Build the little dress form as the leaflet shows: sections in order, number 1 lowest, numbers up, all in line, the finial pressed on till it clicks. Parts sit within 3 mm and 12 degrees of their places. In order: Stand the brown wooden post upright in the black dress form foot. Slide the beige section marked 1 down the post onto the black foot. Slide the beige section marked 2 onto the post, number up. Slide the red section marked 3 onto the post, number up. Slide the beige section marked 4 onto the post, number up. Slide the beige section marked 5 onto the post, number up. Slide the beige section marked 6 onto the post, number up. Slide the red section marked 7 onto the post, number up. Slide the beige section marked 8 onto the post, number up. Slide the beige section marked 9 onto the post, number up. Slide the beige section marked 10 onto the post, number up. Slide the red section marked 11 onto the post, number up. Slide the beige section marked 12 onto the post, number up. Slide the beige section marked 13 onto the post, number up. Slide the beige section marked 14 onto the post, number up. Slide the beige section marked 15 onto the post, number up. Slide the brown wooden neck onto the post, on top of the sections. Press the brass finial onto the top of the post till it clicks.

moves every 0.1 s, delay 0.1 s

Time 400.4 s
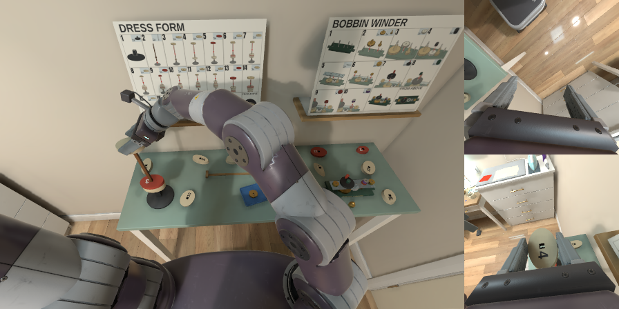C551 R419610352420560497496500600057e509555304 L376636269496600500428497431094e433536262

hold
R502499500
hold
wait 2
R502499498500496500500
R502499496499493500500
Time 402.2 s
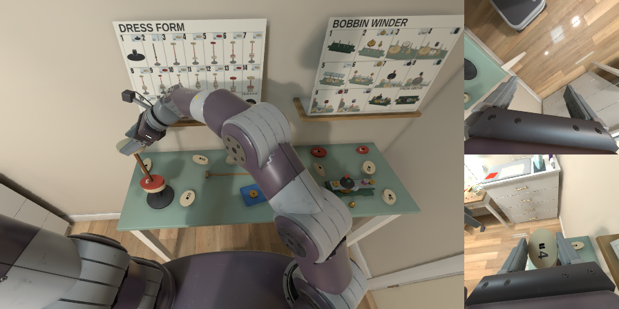C551 R419610352420560492489500599057e509557306 L376636269496600500428497431094e433536261

R502502499
R502501499
R501501499
hold
hold
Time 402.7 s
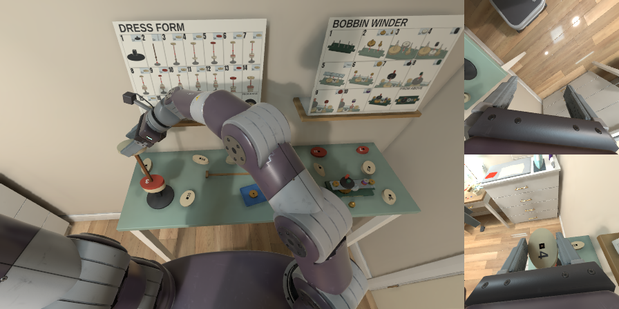C551 R419612352420560492489500599057e508557306 L376636269496600500428497431094e433536261

hold
R502504500
R502511500
R501522499
R501531499
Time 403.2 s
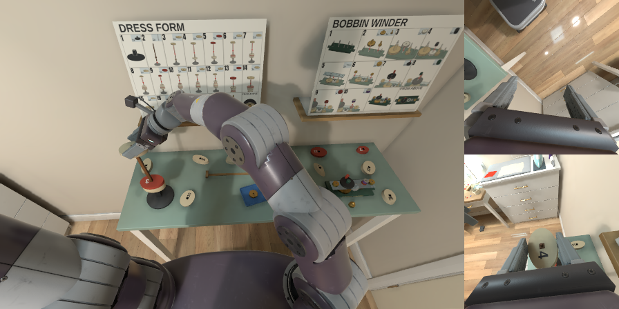C551 R419618352420560492489500599057e507559308 L376636269496600500428497431094e433536262

R501539499
R502544500
R502546500
R502546499
R502544499
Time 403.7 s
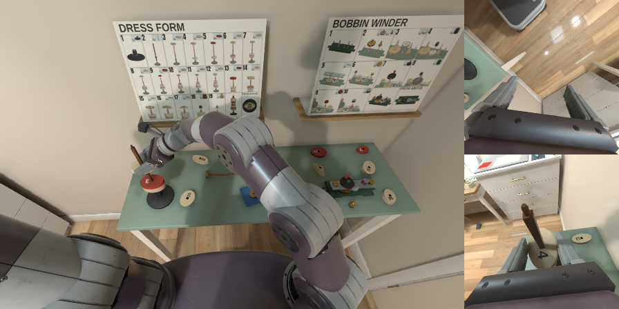C551 R419642352420560491489500599057e503570313 L376636269496600500428497431094e433536261

R502540499
R502532499
R502523499
R502513499
R501506499
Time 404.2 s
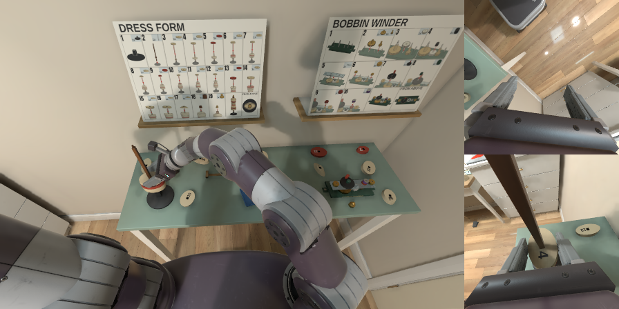C551 R420658352420560492489500599057e501580316 L376636268496600500428497431094e433536261

R501501499500500499500
hold
hold
R501500500500500500518
hold
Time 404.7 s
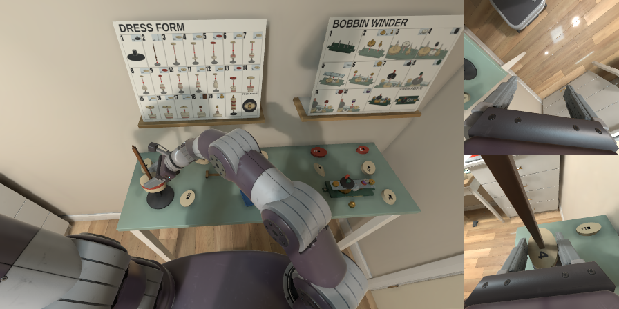C551 R420659352421560492489500599060e500580316 L376636269496600500428497431094e433536261

hold
R501498499
hold
hold
hold
R504498500 L501501502500502500480
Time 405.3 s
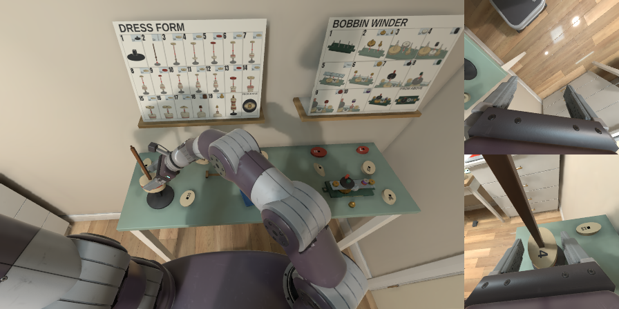C551 R420659352421560492489500599075e500580316 L376636269496600500428497431094e433536261

R507497500 L500504505500504501500
R512495500 L500508508500508501500
R518493501 L500512512500512501500
R525491504501501500500 L500516517500515501500
R531490506501503500500 L501519520500517501500
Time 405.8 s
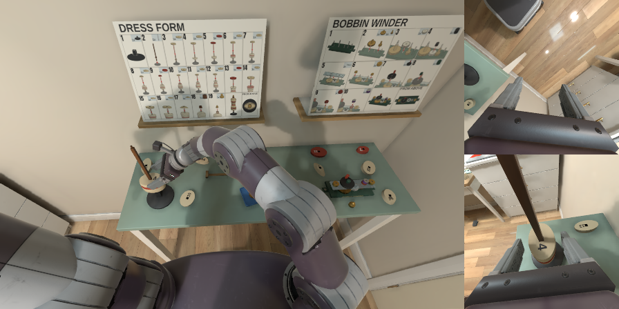C551 R426656353421560492490500599075e505576316 L376641274495600500419496442074e429538264

R537487509500506501500 L502520520501518501500
R542486511500509501500 L503519520501519502500
R546485512501511500500 L505519520500519502500
R549485512502513500500 L506519519500519502500
R551484510502514500500 L507518518501519502500
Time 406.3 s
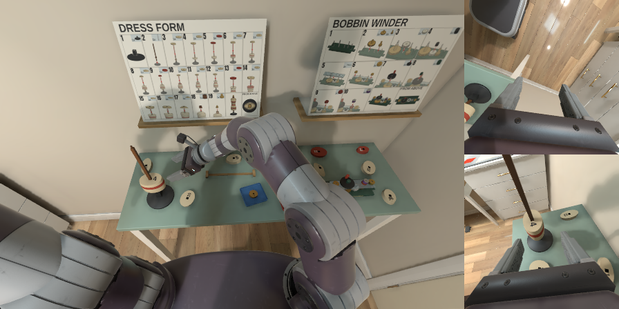C551 R448649359420559506506498600075e520564312 L377653285494600501404494474074e422542270

R552484507501514500500 L507518517501518502500
R553484504501514500500 L508517516500518502500
R553484502502514500500 L509516515500519503500
R553484499502514500500 L510516514501519503500
R553484496501514500500 L511515513501519503500
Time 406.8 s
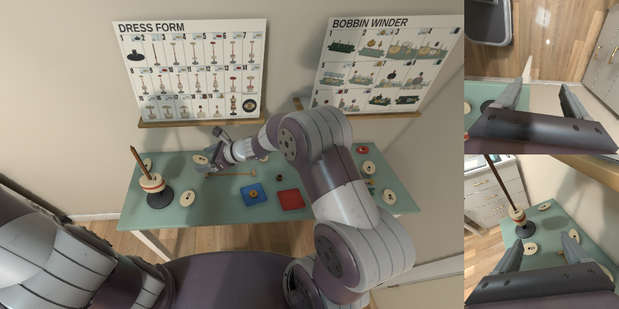C551 R477641362424558530533494594075e535553301 L381663295491599504401490510074e418546277

R553484495501514500500 L511513511500518503500
R553485494502514499500 L511512511500518503500
R553485493502514499500e517483474 L511512510500519503500e500503505
R553485492501514500500 L512511509501518503500e499506509
R553485492501515499500 L512509509501518504500
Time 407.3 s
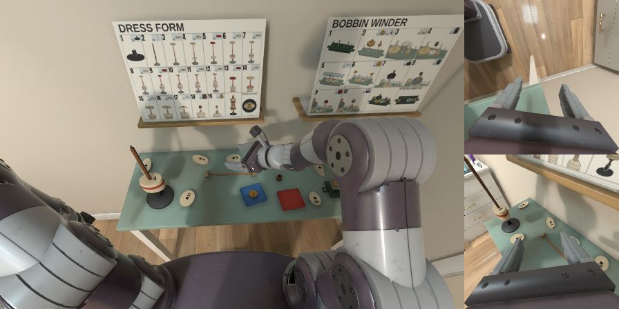C551 R506633358435556551557491582075e545545286 L386671301487599507411486544074e417550282

R553485492502515499500 L512509508500518504500
R553485490502514499500 L512508508501518504500
R554485490501514499500 L512506507501518504500
R554485489501514499500 L512505507501518504500
R553485488501514499500 L511505507501518504500
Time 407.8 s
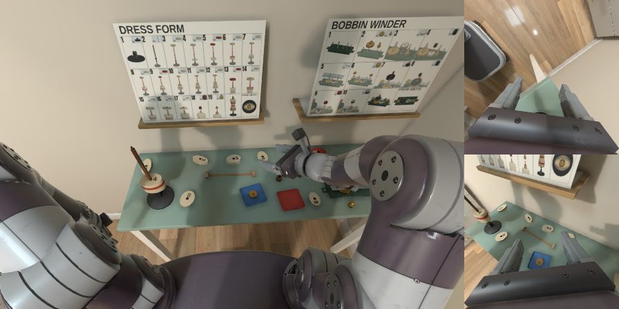C551 R535625353451554568576488563075e548540272 L392676306484598513433479571074e420554284

R552485487501514499500 L511504507501518504500
R552485486501514498500 L511503507502518505500
R552486483501514498500 L512502507502518505500
R552486481501514499500 L512501507502518504500
R551486479501514499500 L511500507503518504500
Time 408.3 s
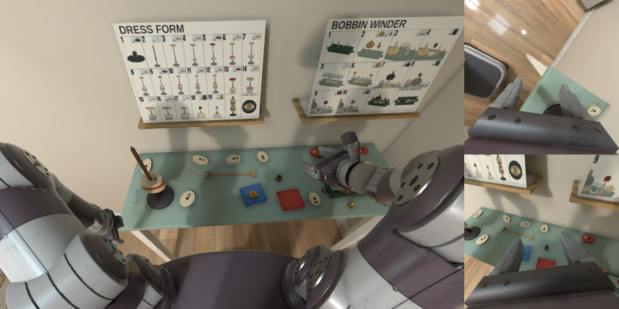C551 R564617344472553580590485541075e546536265 L398678310481596522464473589074e424556284

R549486478501513498500e496499496 L511499508503517505500e492497512
R548487475501512498500e498500498 L512498508503517505500e493497512
R546488475500512498500 L511499509503518505500e500501503
R540490476500511499500 L511498509504518505500
R532492479500509499500 L512496509505517505500
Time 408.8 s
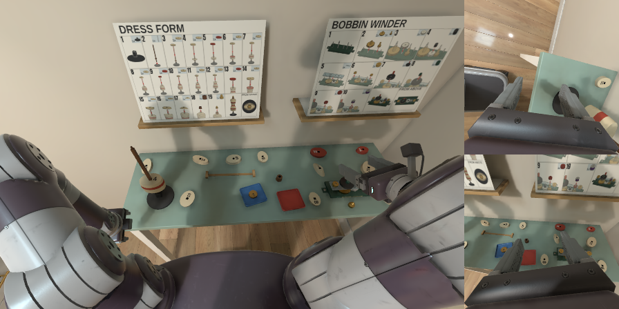C551 R589610330492552585596482520075e545535263 L404677315482592534499466594074e423556287

R523494485500506499500 L513496510505517504500
R514496491500504499500 L512496510504516504500
R507498496 L507498506502510503500
L502499502
hold
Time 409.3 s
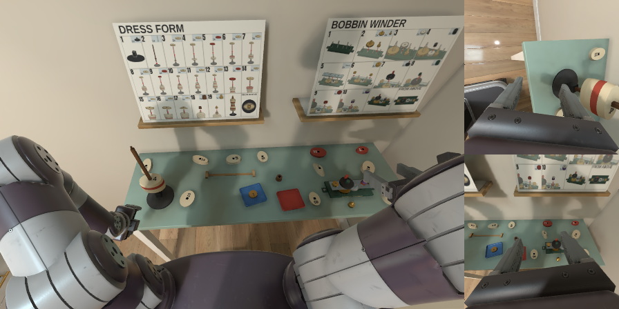C551 R598607325499552586598482512075e546535264 L410676319485589543525461589074e425556287

R500499500 L500499500501500499500
hold
L500500499500500500500
hold
hold
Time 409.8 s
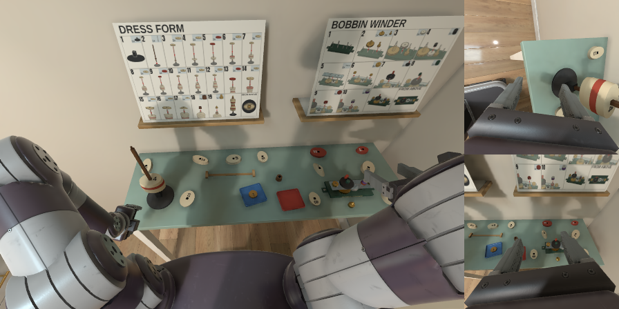C551 R598607325500552586598481512075e546535264 L410676319486589544525460588074e424556287

hold
hold
R500500500 L500500501
R499500501
hold
L500499500
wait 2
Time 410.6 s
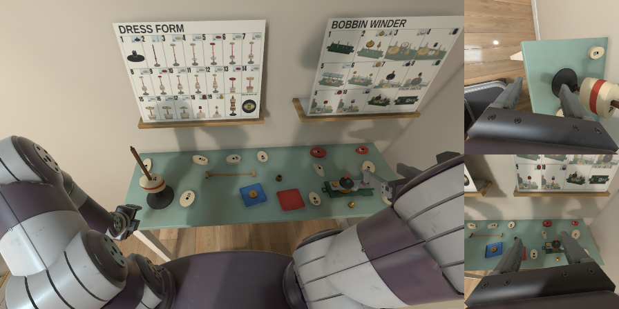C551 R598607325500552586598481512075e546535264 L410676319486589544525460588074e424556287

L506497505502507502500
L511495510504515504500
L514494511505518505500
L515494511505518505500
L515494511506517505500
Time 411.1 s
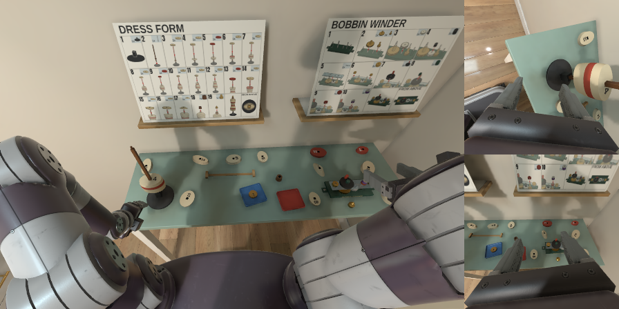C551 R598607325500552586598481512075e545535264 L416674324491585552549458577074e426556287

L515494511506517504500
L516493511506518504500
L517493512507518504500
L518493511507517504500
L518492511506517504500
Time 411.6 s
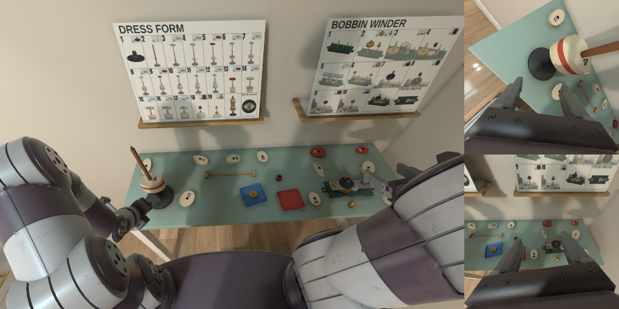C551 R598607325500552586598481512075e546535264 L425670330503578563574456551074e428556287

L518492511506518504500
L518492510507518504500
L518492509507517503500
L519492509507517503500
L519493508506518503500
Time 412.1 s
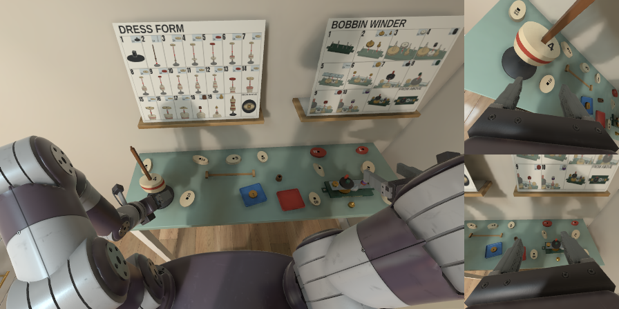C551 R598607325500552586598481512075e545535264 L435666336519571568589458519074e429556288

L519493507506518503500
L519493506507518503500
L520492506507518503500
L520493505506517503500
L520493504506517503500
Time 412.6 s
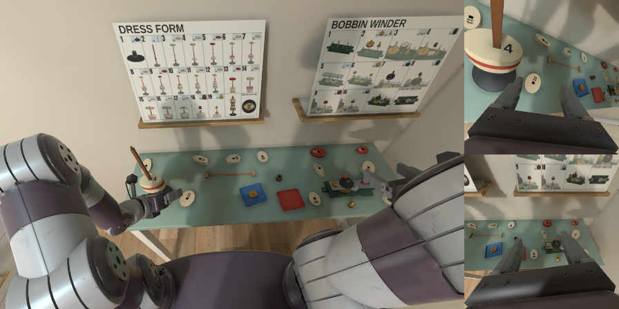C551 R598607325500552586598481512075e545535264 L446662339537564567592464483074e430557290

L519494503507518503500
L518494502507518503500
L518494501506518503500
L518495500506518503500
L518496499506517503500
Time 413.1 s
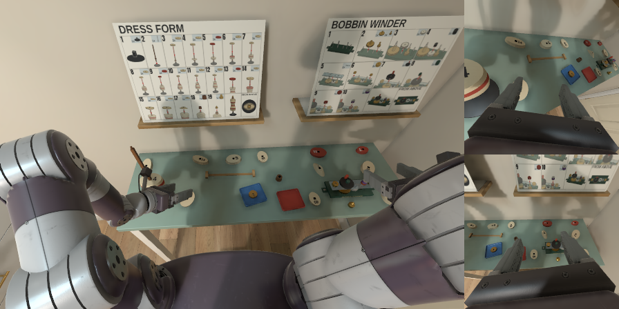C551 R598607325500552586598481512075e545535264 L456659340555560558582474449074e432557292

L517496498505517503500
L516496497505518502500
L515496497506518502500
L515497496505518503500
L514498495505518503500
